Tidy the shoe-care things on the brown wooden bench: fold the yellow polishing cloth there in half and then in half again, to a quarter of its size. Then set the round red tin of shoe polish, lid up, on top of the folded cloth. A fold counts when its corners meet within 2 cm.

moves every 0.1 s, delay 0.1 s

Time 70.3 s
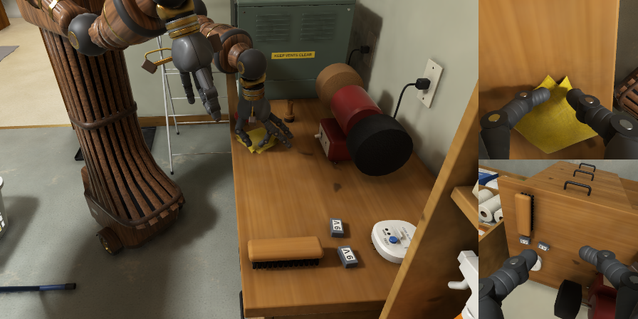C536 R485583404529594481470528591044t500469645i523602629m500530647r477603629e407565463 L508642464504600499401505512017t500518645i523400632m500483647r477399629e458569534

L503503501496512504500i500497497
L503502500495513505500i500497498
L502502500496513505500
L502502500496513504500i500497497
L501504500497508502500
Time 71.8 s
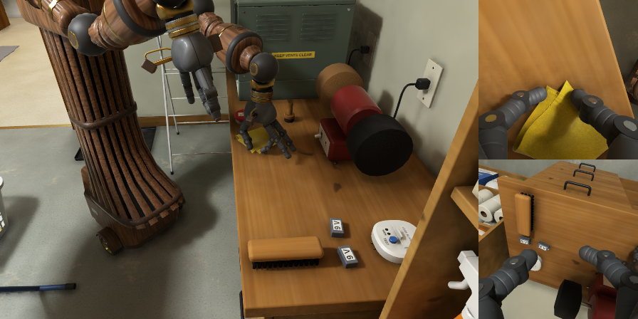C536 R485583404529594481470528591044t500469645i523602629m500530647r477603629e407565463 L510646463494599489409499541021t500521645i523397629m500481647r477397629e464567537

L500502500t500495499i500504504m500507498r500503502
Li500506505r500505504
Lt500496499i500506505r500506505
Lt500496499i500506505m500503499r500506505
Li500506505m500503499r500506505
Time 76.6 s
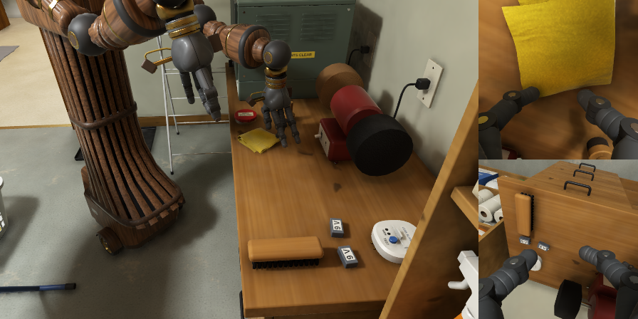C536 R485583404529594481470528591044t500469645i523602629m500530647r477603629e407565463 L523643482500600500454500589039t500529645i523397629m500472646r477399631e465578545

L504505502
L502503501
hold
hold
hold
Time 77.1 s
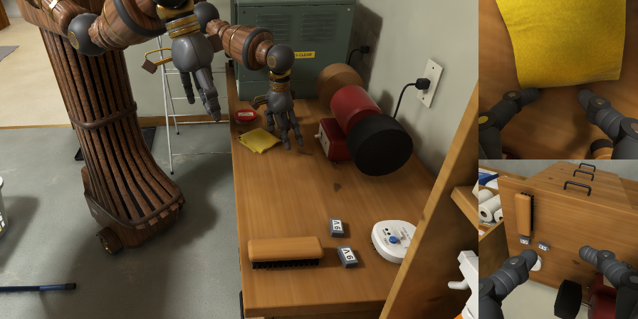C536 R485583404529594481470528591044t500469645i523602629m500530647r477603629e407565463 L525645483500600499454501589039t500529645i523397629m500473646r477399631e467576546

L500495501
L500490502
L500487502
L499487499500503500500
L492488487498514499500
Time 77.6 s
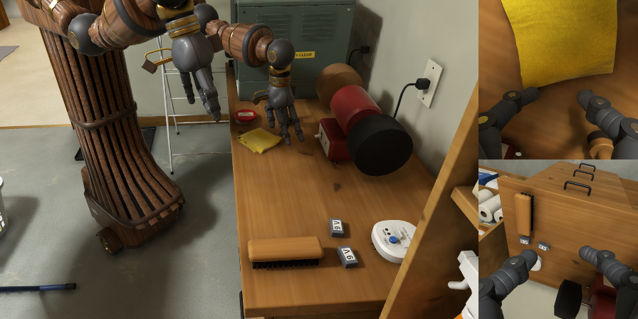C536 R485583404529594481470528591044t500469645i523602629m500530647r477603629e407565463 L525641484500600499455501589039t500529645i523397629m500472646r477400631e466577546

L484490475496526497500
L480494470495531497500
L479496470495532497500
L480499470495533496500
L481502471495532496500
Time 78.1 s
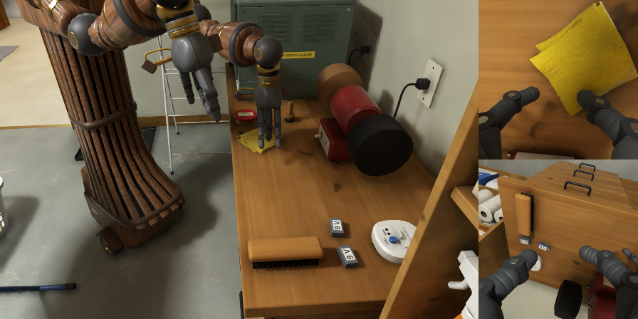C536 R485583404529594481470528591044t500469645i523602629m500530647r477603629e407565463 L517637469503600491505509599039t500529645i523397629m500472646r477400631e461576541

L481505471494532497500
L481507473495530497500
L489510484497518498500
L496512494
L500511500
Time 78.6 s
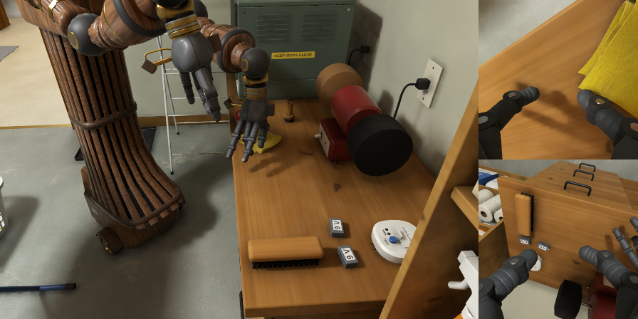C536 R485583404529594481470528591044t500469645i523602629m500530647r477603629e407565463 L509642456502598482551514585039t500529645i523397629m500472646r477400631e459571536

L501507501
L500504501500500500500
L499502500
L498502500
L496502501t500501500
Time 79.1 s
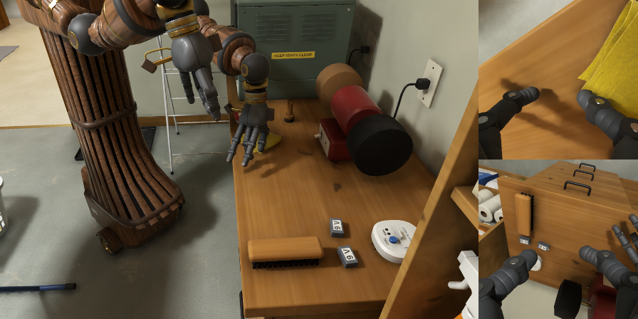C536 R485583404529594481470528591044t500469645i523602629m500530647r477603629e407565463 L509644456502598482551514585039t500529645i523397629m500472646r477400631e460569535

L494502502
L493502502t500501500
L493502502
L494502502
hold
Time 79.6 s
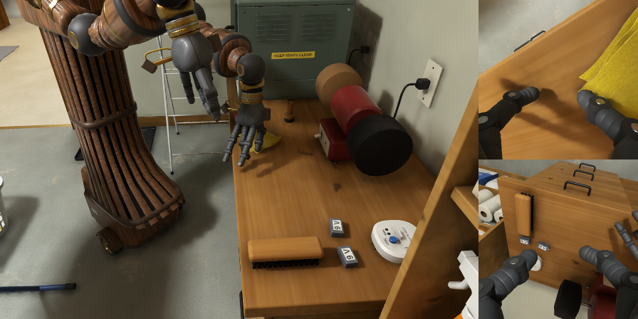C536 R485583404529594481470528591044t500469645i523602629m500530647r477603629e407565463 L506645457502598482551514585039t500529645i523397629m500472646r477400631e457573536

Lt500502500
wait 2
L499499501t500502501
L499497501
L500496500
L500495500
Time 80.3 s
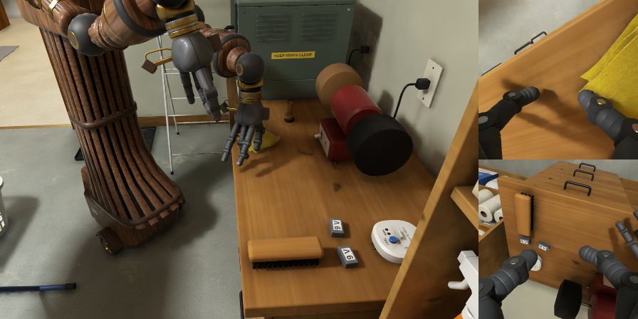C536 R485583404529594481470528591044t500469645i523602629m500530647r477603629e407565463 L506644457502598482551514585040t500531645i523397629m500472646r477400631e456575537

Lt500499500
L499498501
hold
hold
L501498501501485503500t500495500m500503501r500498498
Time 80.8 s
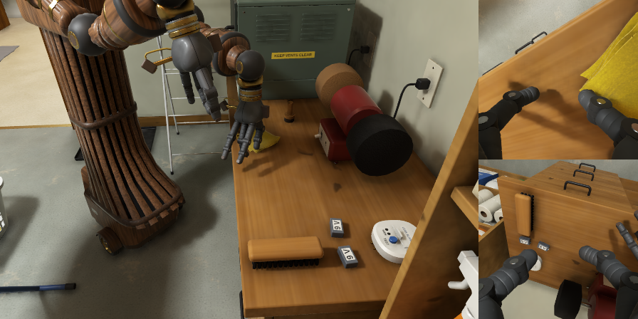C536 R485583404529594481470528591044t500469645i523602629m500530647r477603629e407565463 L505643457502598482551515585040t500531645i523397629m500472646r477400631e455575537

L502496501502469506500t500487500m500511501
L502496502503463506500t500487500m500512500
L501498504503463506500t500494499m500508498
L502498505503463507500t500481492i500504504m500527487r500500499
L503500506503463507500t500494498i500500501m500508498r500497498
